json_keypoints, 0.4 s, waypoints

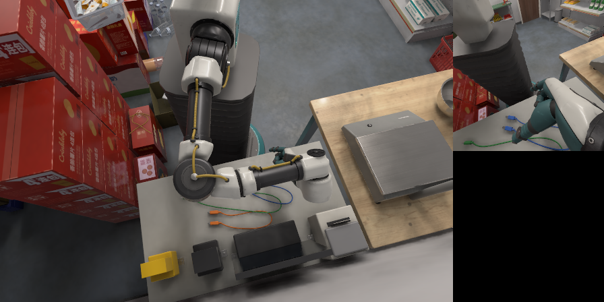R 223 -365 1039, -69 1 -72, 25 94 -23, 71, tips 15 -12 123, 15 104 124, 6 43 75, -10 40 66, -22 39 60. Base. Camera 150 -656 1844, -8 36 -93, 99 15 -3
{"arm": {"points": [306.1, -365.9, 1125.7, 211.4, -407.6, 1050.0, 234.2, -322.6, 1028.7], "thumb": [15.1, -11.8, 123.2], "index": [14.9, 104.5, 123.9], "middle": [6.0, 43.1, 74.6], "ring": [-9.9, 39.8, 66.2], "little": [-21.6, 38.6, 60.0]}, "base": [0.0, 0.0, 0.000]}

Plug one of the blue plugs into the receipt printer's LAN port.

{"arm": {"points": [269.7, -369.8, 1053.9, 185.2, -393.8, 966.8, 194.8, -334.4, 962.1], "thumb": [15.2, 7.5, 124.5], "index": [14.9, 79.9, 125.2], "middle": [6.1, 43.1, 74.6], "ring": [-9.9, 39.9, 66.1], "little": [-21.4, 38.6, 59.9]}, "base": [0.1, -0.1, 0.000]}
